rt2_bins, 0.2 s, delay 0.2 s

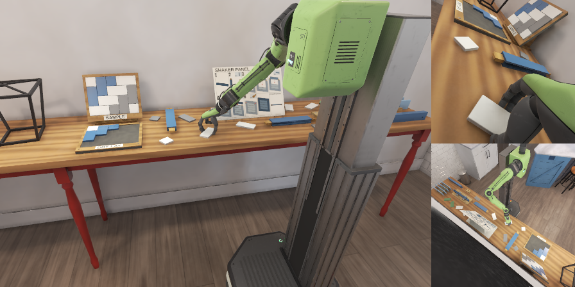R 280 -485 15, 2 -1 -100, 81 -59 2, 46, tips 15 17 124, 23 78 125, 6 78 125, -10 40 63. Base. Camera 495 663 628, -19 -84 -51, -98 20 2

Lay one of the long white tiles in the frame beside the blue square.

0 129 127 140 125 130 123 174 128 128 128 128 128 128 128 128 128 128 128 127 128 128 128
